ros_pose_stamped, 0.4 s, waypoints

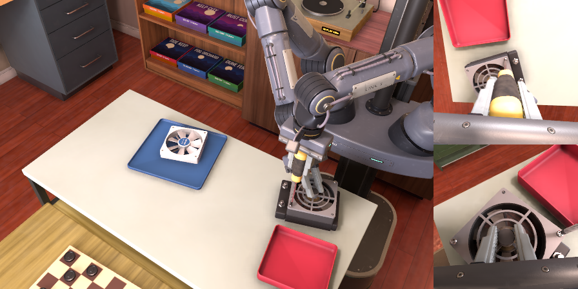R 440 -57 83, 31 56 -77, 87 -49 0, 24. L 507 -97 228, 0 0 -100, -11 -99 0, 31. Base. Camera 1164 60 963, -60 -36 -72, -51 86 0
right_pose: {position: {x: 0.4399, y: -0.0568, z: 0.0832}, orientation: {x: -0.811, y: -0.476, z: -0.294, w: 0.172}}
right_gripper: {position: 0.0237}
left_pose: {position: {x: 0.5069, y: -0.0971, z: 0.2278}, orientation: {x: -0.999, y: 0.053, z: 0.001, w: 0.000}}
left_gripper: {position: 0.0305}
base: {forward: 0.0000, left: 0.0000, turn_left: 0.000}

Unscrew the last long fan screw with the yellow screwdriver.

right_pose: {position: {x: 0.4402, y: -0.0563, z: 0.0839}, orientation: {x: -0.811, y: -0.476, z: -0.294, w: 0.172}}
right_gripper: {position: 0.0100}
left_pose: {position: {x: 0.5073, y: -0.0966, z: 0.2275}, orientation: {x: -0.878, y: 0.478, z: 0.002, w: 0.001}}
left_gripper: {position: 0.0163}
base: {forward: 0.0000, left: 0.0002, turn_left: 0.000}
